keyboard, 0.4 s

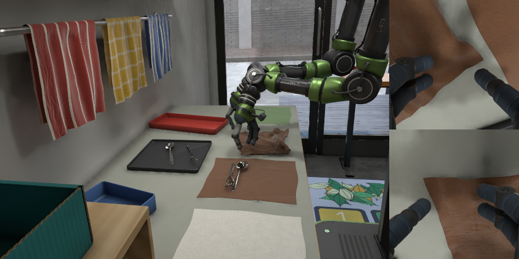R 169 476 1375, 0 100 0, 99 0 -16, 50, tips 0 -34 146, 12 32 147, -12 33 147. L 158 473 1167, 0 100 0, -75 0 -66, 44, tips 0 31 146, 12 -30 146, -12 -30 147. Base. Camera 515, -2 33 94, 100 6 0

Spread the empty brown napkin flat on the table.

R> f14 L> d3 f18 s2
